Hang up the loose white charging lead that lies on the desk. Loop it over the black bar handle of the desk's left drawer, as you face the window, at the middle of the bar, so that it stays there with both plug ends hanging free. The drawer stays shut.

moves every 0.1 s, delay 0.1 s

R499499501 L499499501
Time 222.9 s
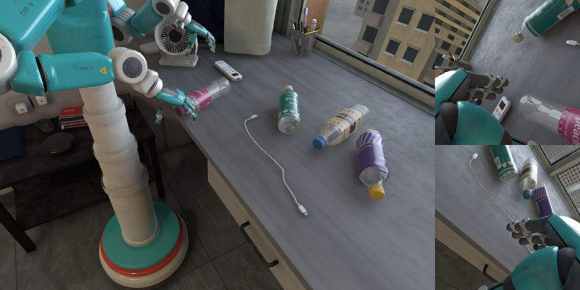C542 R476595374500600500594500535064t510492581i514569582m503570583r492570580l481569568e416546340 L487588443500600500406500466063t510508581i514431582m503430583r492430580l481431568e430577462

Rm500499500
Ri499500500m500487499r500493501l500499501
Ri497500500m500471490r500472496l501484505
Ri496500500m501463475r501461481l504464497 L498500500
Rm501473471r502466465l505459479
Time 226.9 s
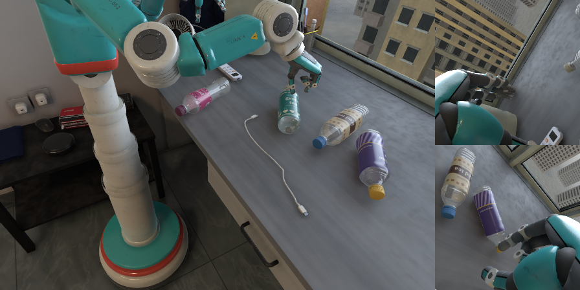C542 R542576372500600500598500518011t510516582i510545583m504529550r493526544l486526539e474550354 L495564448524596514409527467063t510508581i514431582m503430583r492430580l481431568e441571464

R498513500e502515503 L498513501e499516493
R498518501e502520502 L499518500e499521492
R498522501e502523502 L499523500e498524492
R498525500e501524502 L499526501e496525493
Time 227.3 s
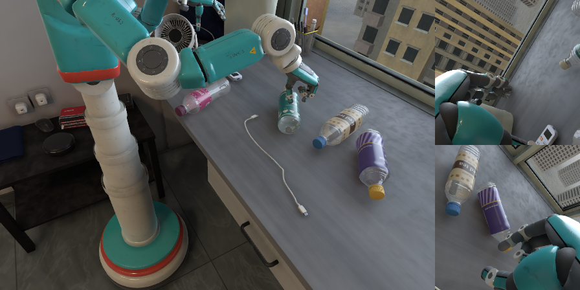C542 R542583372500600500598500518011t510516582i510545583m504529550r493526544l486526539e474556354 L495571448524596514409527468063t510508581i514431582m503430583r492430580l481431568e440577461

R498524500e501523502 L498525501e497524495
R498521501e502522502 L498522501e499523495
R498520501e502522502 L498521501e501522495
R498520500e502522502 L498521500e501522495
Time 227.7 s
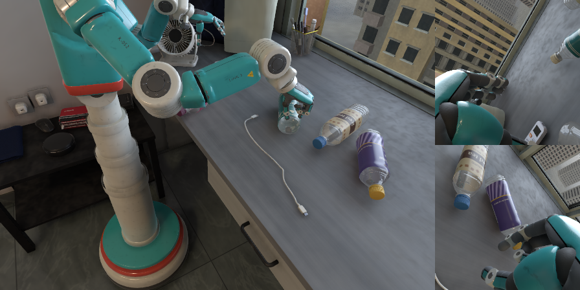C542 R542595372500600500598500518011t510516582i510545583m504529550r493526544l486526539e474569354 L495582448524596514409527467063t510508581i514431582m503430583r492430580l481431568e438591459

R498519500e502521501 L499519500e502521495
R498519501e502521501 L499519501e502521495
R498520501e502522502 L498520501e501522496
R498521501e502522502 L498521500e501522496
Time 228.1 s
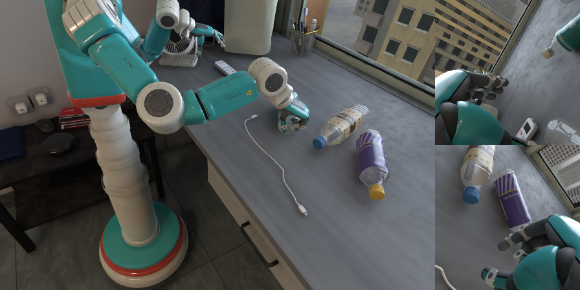C542 R542603372500600500598500518011t510516582i510545583m504529550r493526544l486526539e474576354 L495590448524596514409527467063t510508581i514431582m503430583r492430580l481431568e438598457

R498520501e502522501 L499521500e501522495
R499519500e503521501 L499520501e502522495
R499520500e503522501 L498520501e502522495
R498521500e502523501 L498521500e501522494
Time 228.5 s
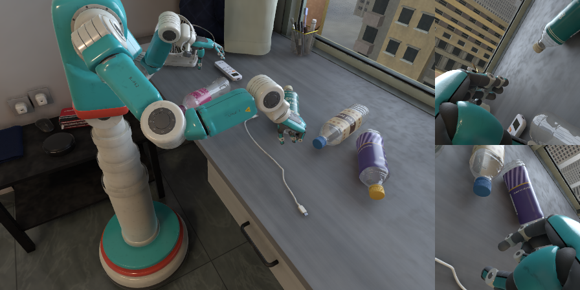C542 R542613372500600500598500518011t510516582i510545583m504529550r493526544l486526539e474587354 L495600448524596514409527467063t510508581i514431582m503430583r492430580l481431568e438610455

R498521501e502523501 L499521501e500522494
R498520501e502522501 L499520501e500521493
R498517501e502521501 L498518500e501520492
R498512500e503519500 L498514500e505518492
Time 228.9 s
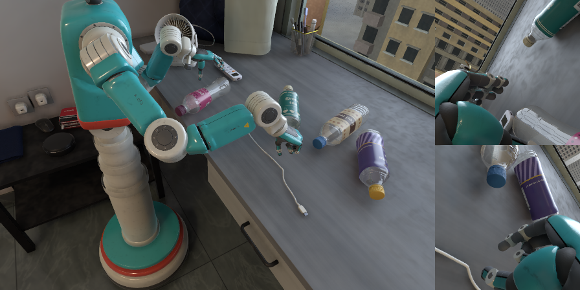C542 R542621372500600500598500518011t510516582i510545583m504529550r493526544l486526539e474595353 L495608448524596514409527468063t510508581i514431582m503430583r492430580l481431568e438617453

R498507500e503512500 L498507501e504512492
Le501504493
R498499501
hold
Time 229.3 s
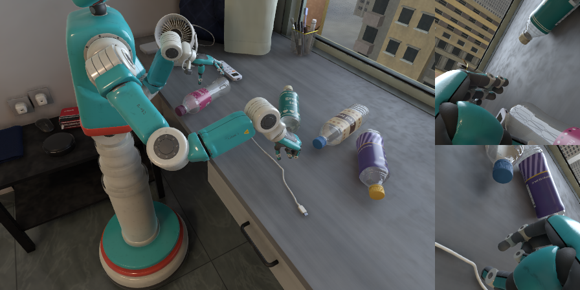C542 R542623372500600500598500518011t510516582i510545583m504529550r493526544l486526539e474600353 L495611448524596514409527467063t510508581i514431582m503430583r492430580l481431568e438623450

hold
hold
R499507499500502500500 L499500500
R499514497500504500500 L499500500
R499517497500505500500
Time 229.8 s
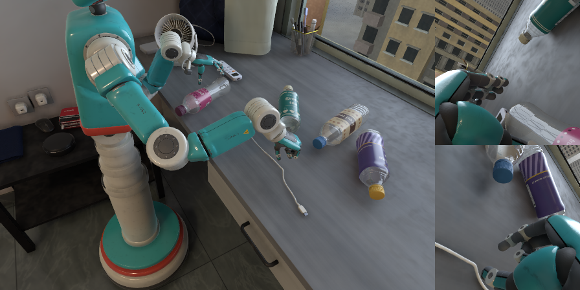C542 R542625372500600500599500516011t510516582i510545583m504529550r493526544l486526539e474601353 L495611448524596514409527467063t510508581i514431582m503430583r492430580l481431568e438623449

R499517498500504500500
R498514499
R498511500
R499509500
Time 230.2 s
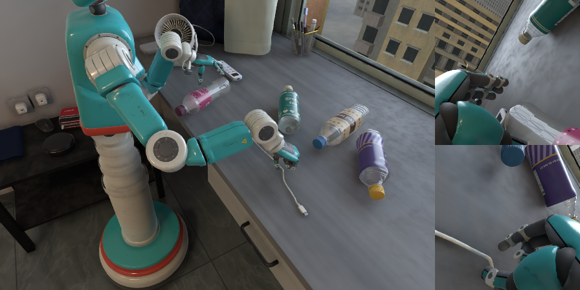C542 R542632371500600500599500511011t510516582i510545583m504529550r493526544l486526539e473603354 L495611448524596514409527467063t510508581i514431582m503430583r492430580l481431568e438623450

R498508500
R498505501500501499500
hold
hold
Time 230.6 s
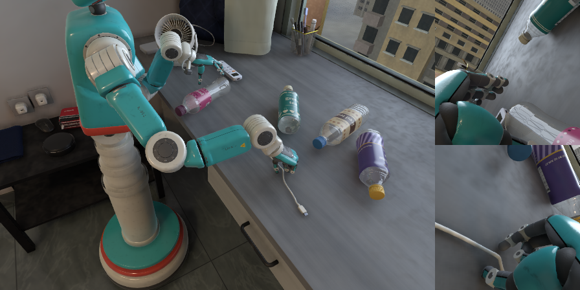C542 R542634371501600500599499511011t509517582i510545583m504529550r493526544l486526539e473604354 L495611448524596514409527467063t510508581i514431582m503430583r492430580l481431568e438623450

Rt501499500
Rt501505500i500495500
R498502500
Rt501505500i501495500
R498502500t501505500i501493500
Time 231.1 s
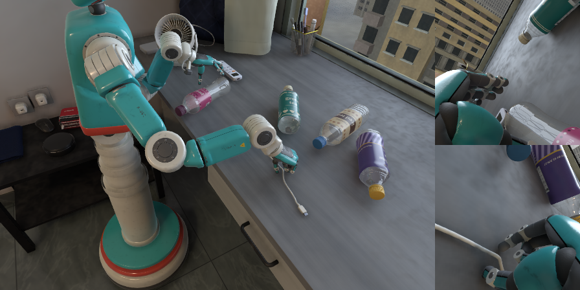C542 R542634371501600500599499510007t510520582i510544583m504529549r493526544l486526539e473604355 L495611448524596514409527467063t510508581i514431582m503430583r492430580l481431568e438623449

Rt500504500
Rt500504499i501492498m500500499r500500499
Rt501510497i502485495m500500498r500500498l500500499
Rt501511496i503484494l500500498
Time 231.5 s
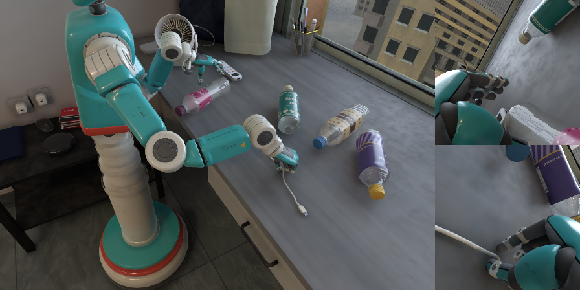C542 R542634371501600500599499510002t510524582i510543584m504529549r493526544l486526539e473604355 L495611448524596514409527467063t510508581i514431582m503430583r492430580l481431568e438623449

Rm500500498r500500498
Rm500500498r500500498
Rm500500498l500500498
Ri500492497m500500498r500500498
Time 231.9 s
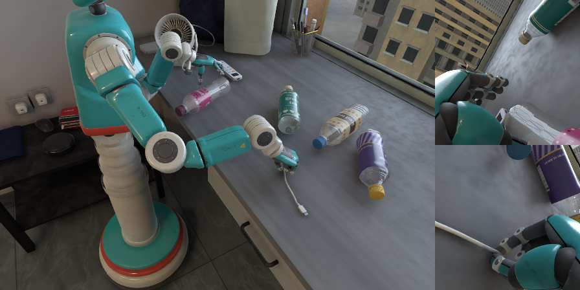C542 R542635371501600500599499510000t511529580i512535582m504529546r493526541l486526537e473604354 L495611448524596514409527468063t510508581i514431582m503430583r492430580l481431568e438623449

R498499501t500506498m500500498
R495491500m500500498r500500498l500500498
R493480497m500500498
R490471496m500500498
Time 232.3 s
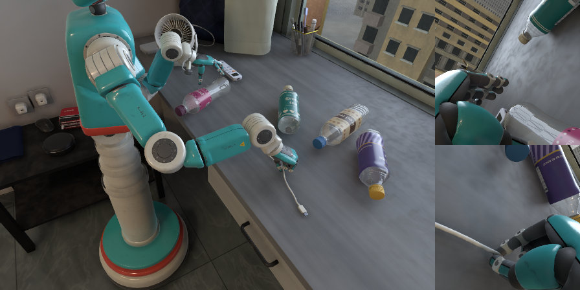C542 R541632371500600500599500511000t510528581i511535582m504529544r493526539l486526535e472603354 L495611448524596514409527467063t510508581i514431582m503430583r492430580l481431568e438623450

R489468496m500500498r500501499l500501499
R493478498
R497491499m500501499
Rr500501499
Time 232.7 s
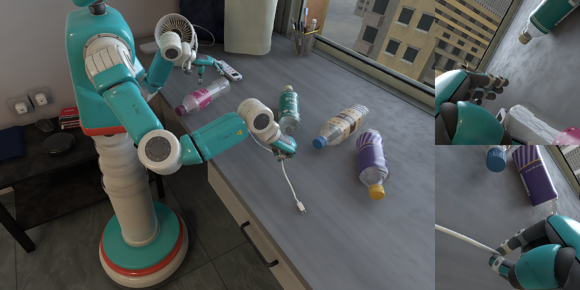C542 R539622369500600500599500510000t510528581i511535582m504529542r494527538l485527534e471599350 L495611448524596514409527467063t510508581i514431582m503430583r492430580l481431568e438623450

hold
hold
hold
R490491496497495498500
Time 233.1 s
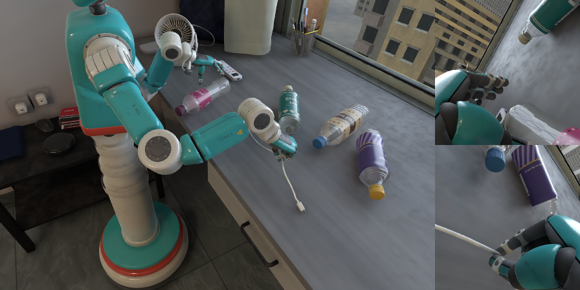C542 R539622369500600500599500510000t510528581i511535582m504530542r494528537l485527534e471599350 L495611448524596514409527467063t510508581i514431582m503430583r492430580l481431568e438623450

R482482492494491495500
R477476489492488493500
R475473488491487493500
R475472488490486492500
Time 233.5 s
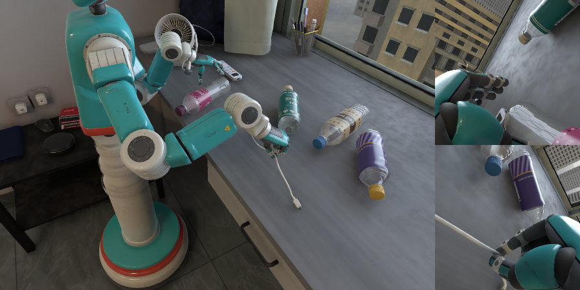C542 R532615365508599492597494524000t510528581i511535582m504530542r494528537l485527534e466595344 L495611448524596514409527467063t510508581i514431582m503430583r492430580l481431568e438623449

R475472488491486492500
R474472487491487492500
R474472486490487492500
R474472486490486492500
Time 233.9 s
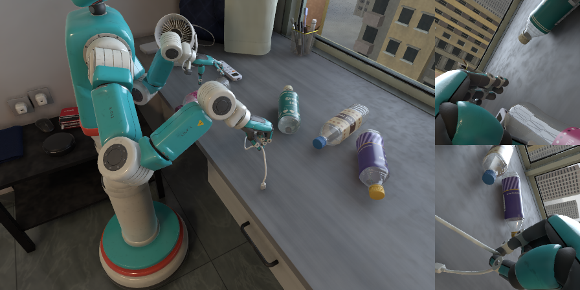C542 R522603359523596481589488545000t510528581i511535582m504530542r494528537l485527534e457596340 L495611448524596514409527467063t510508581i514431582m503430583r492430580l481431568e438623450

R475472486491486492500
R475473487491487492500
R475473487490487492500
R474473486490486493500
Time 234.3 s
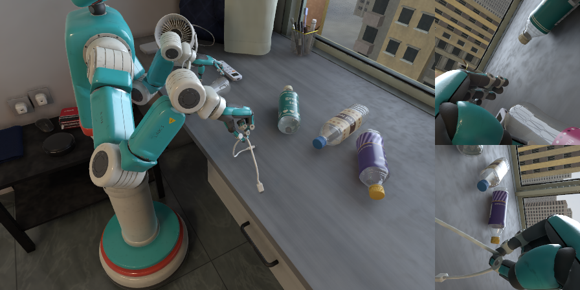C542 R512591353538589475576485563000t510528581i511535582m504530542r494528537l485527534e452599340 L495611448524596514409527467063t510508581i514431582m503430583r492430580l481431568e438623450

R474472486491486493500
R475472487491486492500
R475473487491487492500
R476475487490487492500e494489494
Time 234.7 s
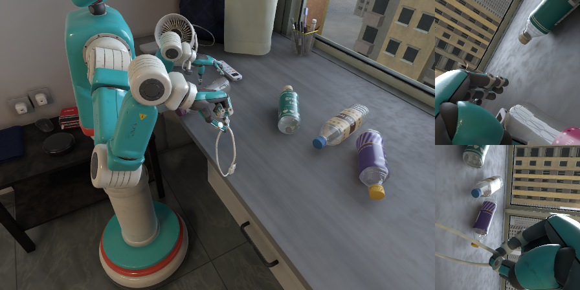C542 R501578346555579473558488581000t510528581i511535582m504530542r494528537l485527534e451598340 L495611448524596514409527467063t510508581i514431582m503430583r492430580l481431568e438623450

R477478487490486492500e489488493
R480485487491486492500e489492495
R484493487491487493500e490497497
R489503487489488497500e489499498
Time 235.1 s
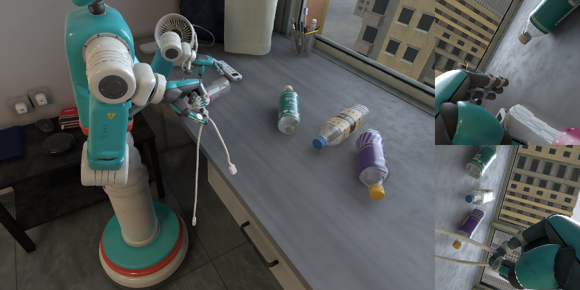C542 R494572341568569475541493591000t510528581i511535582m504530542r494528537l485527534e448595338 L495611448524596514409527468063t510508581i514431582m503430583r492430580l481431568e438623450

R493513488486489501500e485500499
R498525489485490503500e481505502
R502534489485491503500e477508504
R504540489485491503500e478508505
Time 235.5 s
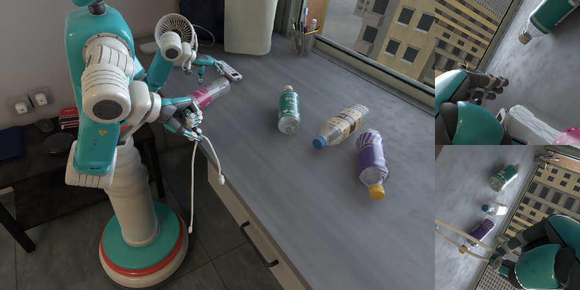C542 R492579335571565473526512596000t510528581i511535582m504530542r494528537l485527534e441595337 L495611448524596514409527467063t510508581i514431582m503430583r492430580l481431568e438623450

R505542489484490503500e484509506
R506543489484490503500e490510506
R506543489485490503500
R506543489485490503500
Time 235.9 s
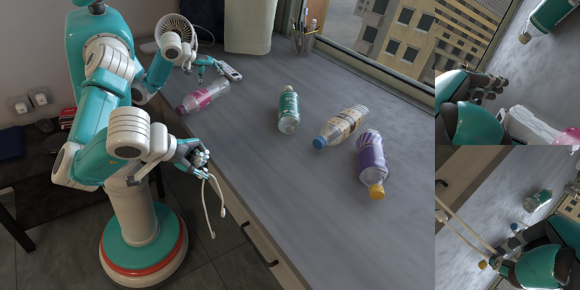C542 R496600329573561469509537592000t510528581i511535582m504530542r494528537l485527534e433600341 L495611448524596514409527468063t510508581i514431582m503430583r492430580l481431568e438623450

R506542489484490503500
R506542489484491503500
R508542491485491503500
R518537501488492503500
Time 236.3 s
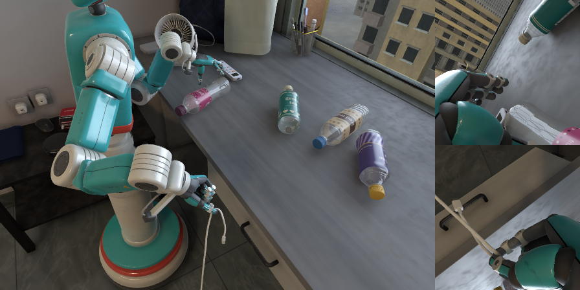C542 R499616325575557466496555583000t510528581i511535582m504530542r494528537l485527534e432603342 L495611448524596514409527467063t510508581i514431582m503430583r492430580l481431568e438623450

R529530512490493504500
R538520520
R539512522
R524513515500500500500
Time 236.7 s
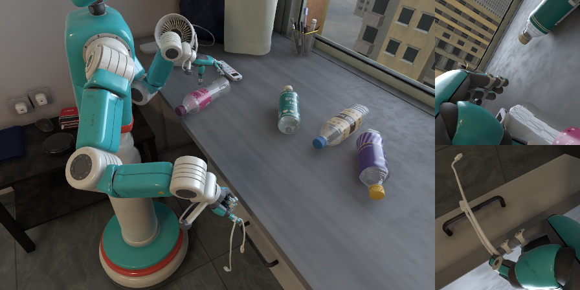C542 R512628330575556465487564576000t510528581i511535582m504530542r494528537l485527534e439604342 L495611448524596514409527467063t510508581i514431582m503430583r492430580l481431568e438623450

R508517506
R499513501
R498506500
hold
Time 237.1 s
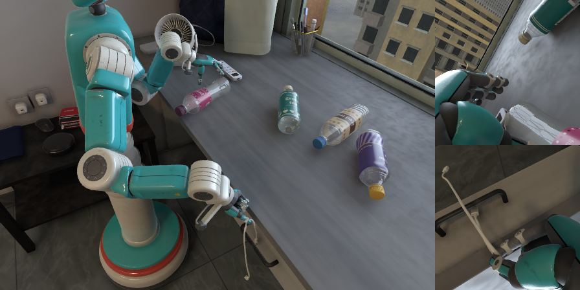C542 R517634333575556465487564576000t510528581i511535582m504530542r494528537l485527534e444605343 L495611448524596514409527468063t510508581i514431582m503430583r492430580l481431568e438623450

hold
R499499501
hold
hold
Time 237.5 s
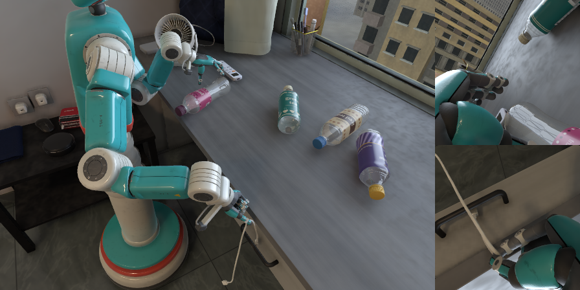C542 R517634333575556465487564576000t510528581i511535582m504530542r494528537l485527534e444605343 L495611448524596514409527467063t510508581i514431582m503430583r492430580l481431568e438623450

hold
hold
hold
hold
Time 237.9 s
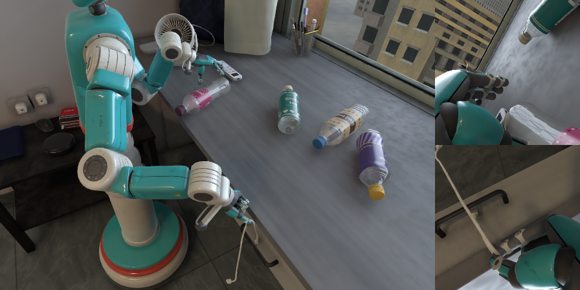C542 R517634333575556465487564576000t510528581i511535582m504530542r494528537l485527534e444605343 L495611448524596514409527467063t510508581i514431582m503430583r492430580l481431568e438623450

hold
hold
hold
hold
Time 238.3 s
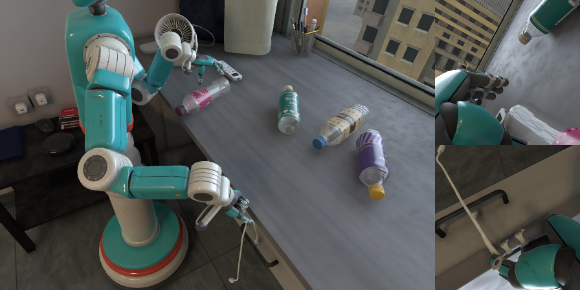C542 R517634333575556465487564576000t510528581i511535582m504530542r494528537l485527534e444605343 L495611448524596514409527467063t510508581i514431582m503430583r492430580l481431568e438623450

hold
hold
hold
hold
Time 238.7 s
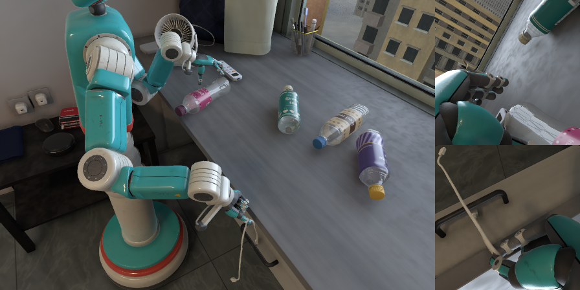C542 R517634333575556465487564576000t510528581i511535582m504530542r494528537l485527534e444605343 L495611448524596514409527467063t510508581i514431582m503430583r492430580l481431568e438623450

hold
hold
hold
hold
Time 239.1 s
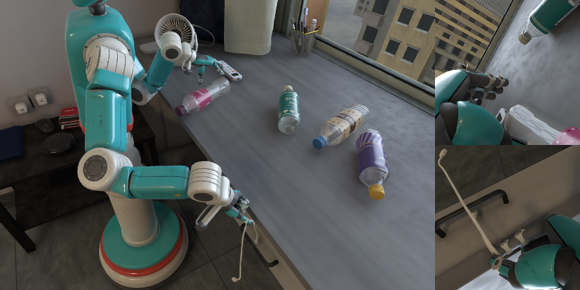C542 R517634333575556465487564576000t510528581i511535582m504530542r494528537l485527534e444605343 L495611448524596514409527467063t510508581i514431582m503430583r492430580l481431568e438623450

hold
hold
hold
hold
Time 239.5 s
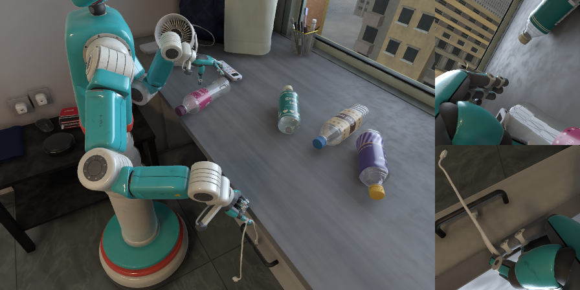C542 R517634333575556465487564576000t510528581i511535582m504530542r494528537l485527534e444605343 L495611448524596514409527467063t510508581i514431582m503430583r492430580l481431568e438623450

hold
R498500501
R499506501501500499500
R499513500502501499500
R500518500507504497500
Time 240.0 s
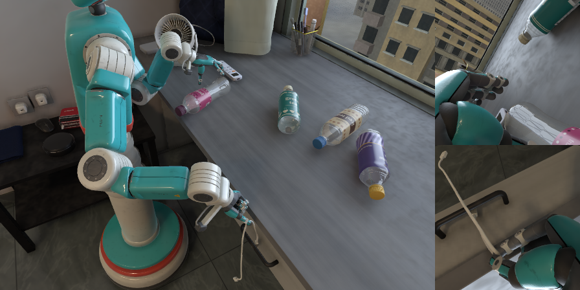C542 R517635333575556466488563576000t510528581i511535582m504530542r494528537l485527534e444605343 L495611448524596514409527467063t510508581i514431582m503430583r492430580l481431568e438623450

R501521501512508495500
R501520502515509494500
R501518502515509493500
R500517501515509493500
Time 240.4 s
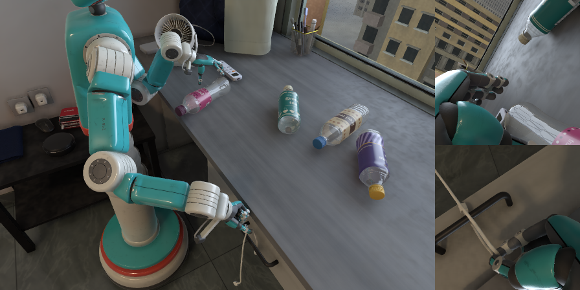C542 R517644333576557467499551586000t510528581i511535582m504530542r494528537l485527534e444610347 L495611448524596514409527467063t510508581i514431582m503430583r492430580l481431568e438623450

R500516501515509494500
R502515502515509494500
R503514503515509494500
R504513503515509493500
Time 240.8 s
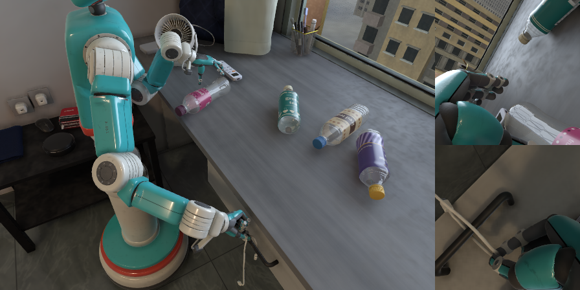C542 R519652333577557470517528595000t510528581i511535582m504530542r494528537l485527534e447616353 L495611448524596514409527467063t510508581i514431582m503430583r492430580l481431568e438623450

R506512504514509493500
R506511504514509494500
R505510504513508495500
R503506503508505497500
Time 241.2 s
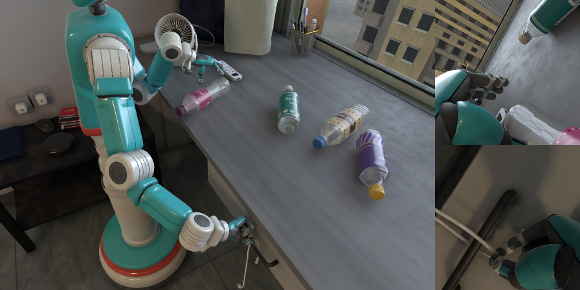C542 R521657335578556472529508595000t510528581i511535582m504530542r494528537l485527534e451618356 L495611448524596514409527467063t510508581i514431582m503430583r492430580l481431568e438623450

hold
hold
hold
hold
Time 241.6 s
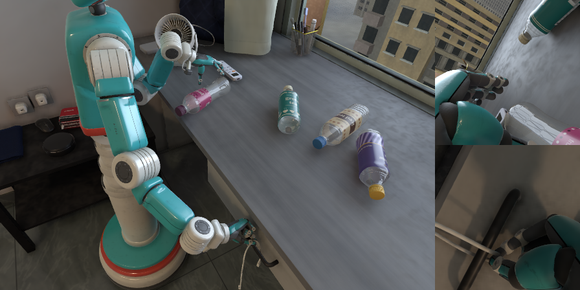C542 R522659335578556472534500594000t510528581i511535582m504530542r494528537l485527534e453618357 L495611448524596514409527467063t510508581i514431582m503430583r492430580l481431568e438623450

hold
R500498501
hold
hold
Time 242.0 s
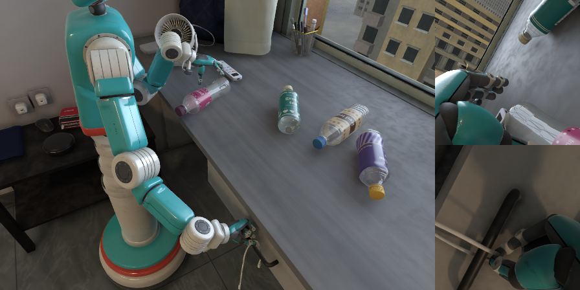C542 R522659335578556472534500594000t510528581i511535582m504530542r494528537l485527534e453618357 L495611448524596514409527467063t510508581i514431582m503430583r492430580l481431568e438623450

hold
hold
hold
hold
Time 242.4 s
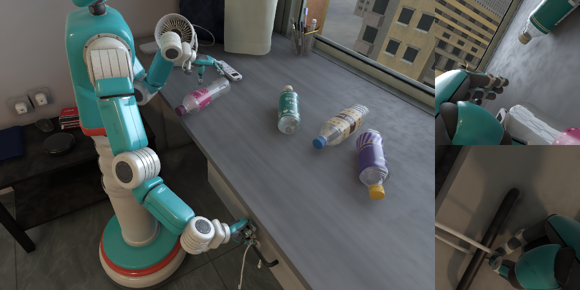C542 R522659335578556472534500594000t510528581i511535582m504530542r494528537l485527534e453618357 L495611448524596514409527467063t510508581i514431582m503430583r492430580l481431568e438623450

hold
hold
Rt500501499i500498499m500499502r500500501l500500501
Rt500494501i499506501m500498504r500499502l501499504
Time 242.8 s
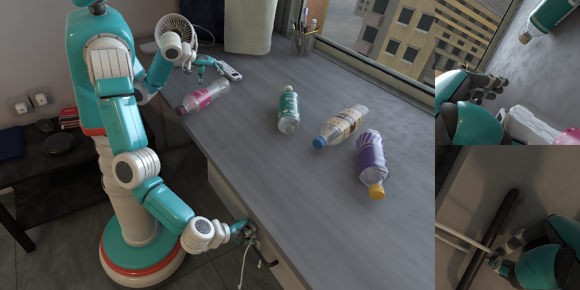C542 R522659335578556472534500594000t510528581i511535582m504530542r494528537l485527534e453618357 L495611448524596514409527467063t510508581i514431582m503430583r492430580l481431568e438623450

Rt500489501i499510501m500499506r500500504l500499503
Rt500489501i499511501r500499503l500499504
Rt500493500i500506500
Ri500502500m500500502r500500501l501499502
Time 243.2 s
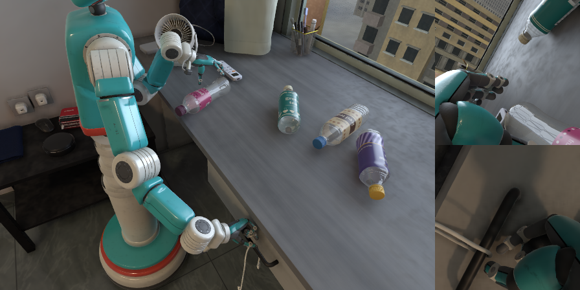C542 R522659335578556472534500594009t510518582i510544583m504528548r494527541l486526538e453618357 L495611448524596514409527467063t510508581i514431582m503430583r492430580l481431568e438623450

Rr500500501l501500501
Rr500500501
Rr500500501
Rr500500501
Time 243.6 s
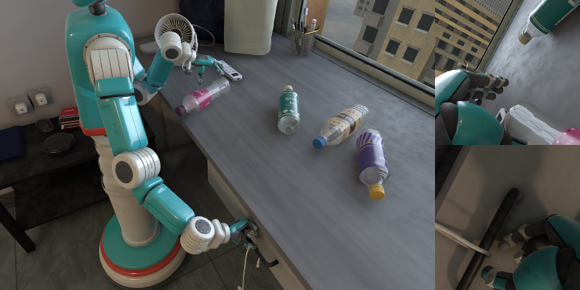C542 R522659335578556472534500594011t510516582i510545583m504528549r494527542l486526539e453618357 L495611448524596514409527467063t510508581i514431582m503430583r492430580l481431568e438623450

Rr500500501
hold
R498498501r500500501
R494494502
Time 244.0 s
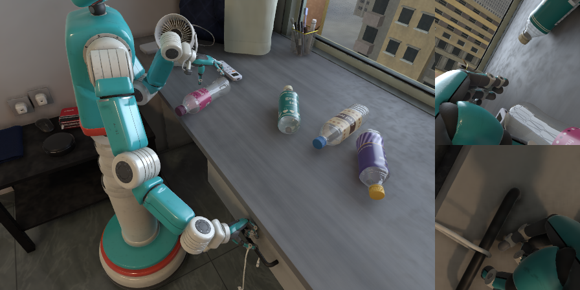C542 R522659335578556472534500594011t510516582i510545583m504528549r494527543l486526539e453618357 L495611448524596514409527467063t510508581i514431582m503430583r492430580l481431568e438623450

R489489504
R483486503
R477485501
R470485498
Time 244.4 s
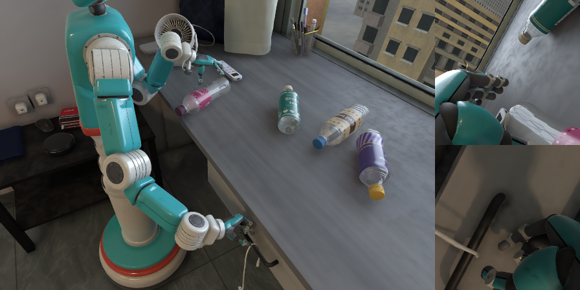C542 R517655336578556472534500594011t510516582i510545583m504528549r494527544l486526539e443619357 L495611448524596514409527467063t510508581i514431582m503430583r492430580l481431568e438623450

R464485496
R463485494
R465486494
R473489496
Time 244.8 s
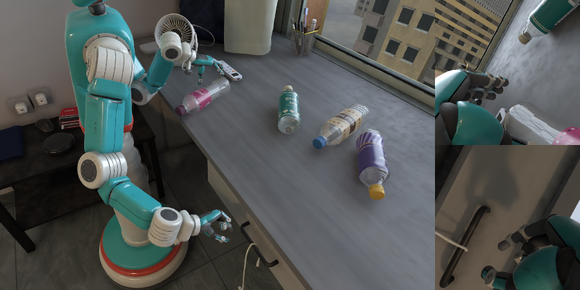C542 R505649334578556472534500594011t510516582i510545583m504528549r494527544l486526539e433619358 L495611448524596514409527467063t510508581i514431582m503430583r492430580l481431568e438623450

R482493498
R490496499
hold
hold
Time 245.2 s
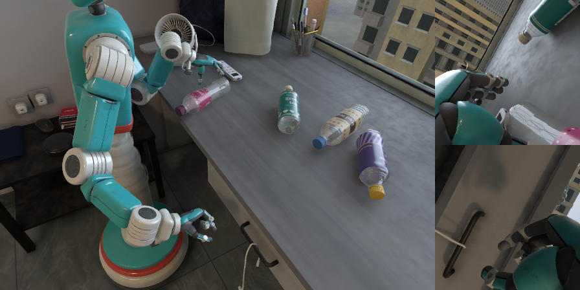C542 R496646333578556472534500594011t510516582i510545583m504528549r494527544l486526539e426617358 L495611448524596514409527467063t510508581i514431582m503430583r492430580l481431568e438623450

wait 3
R499500501
hold
R499500500
hold
hold
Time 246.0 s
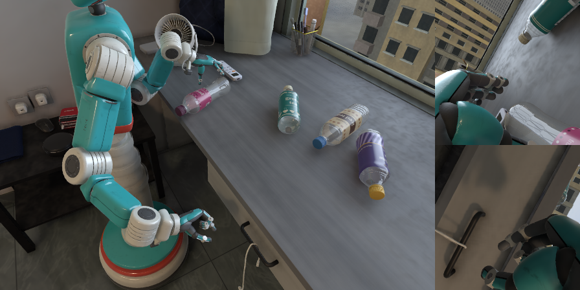C542 R496647333578556472534500594011t510516582i510545583m504528549r494527544l486526539e426617358 L495611448524596514409527467063t510508581i514431582m503430583r492430580l481431568e438623450

hold
hold
hold
hold
